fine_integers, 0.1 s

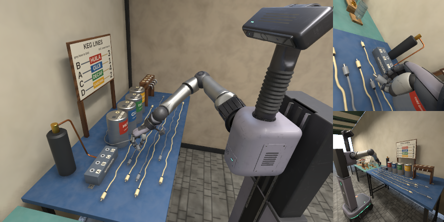R 470 -249 128, 9 4 -100, 98 15 9, 9, tips 12 28 105, 20 51 106, 5 49 106, -9 36 47. Base. Camera 409 471 726, -9 -87 -48, -100 7 5
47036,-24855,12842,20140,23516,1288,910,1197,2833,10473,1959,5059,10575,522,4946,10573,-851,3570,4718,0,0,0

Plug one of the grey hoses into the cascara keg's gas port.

48081,-24284,12246,16405,24926,1174,0,1451,4608,9799,1818,4154,10276,485,4135,10201,-849,3574,4711,0,1,0
